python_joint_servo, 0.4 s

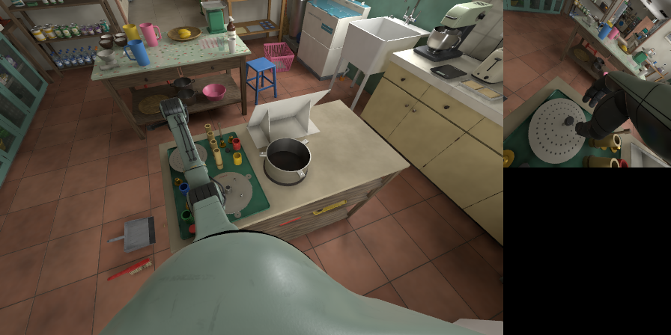R joints -15 43 73 0 -79 0, 800 220 965, 0 0 -100, 96 27 0, 48, tips 19 22 149, 31 90 150, 8 90 150, -13 48 80. Torso joints 635. Base. Head -9 54. Camera 102 -12 1606, 58 -10 -81, -16 -99 0
arm.servo_j([-0.270, 0.755, 1.268, 0.004, -1.379, -0.006])
arm.gripper.move(0.048)
arm.move_thumb(0.019, 0.022, 0.149)
arm.move_index(0.031, 0.090, 0.150)
arm.move_middle(0.008, 0.090, 0.150)
arm.move_ring(-0.013, 0.048, 0.080)
torso.move(0.635)
base.move(0.000, 0.000, 0.000)
head.move(-0.164, 0.942)

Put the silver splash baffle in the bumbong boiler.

arm.servo_j([-0.270, 0.760, 1.274, 0.004, -1.391, -0.005])
arm.move_thumb(0.020, 0.023, 0.149)
arm.move_middle(0.008, 0.089, 0.149)
arm.move_ring(-0.014, 0.048, 0.080)
torso.move(0.589)
head.move(-0.162, 0.942)
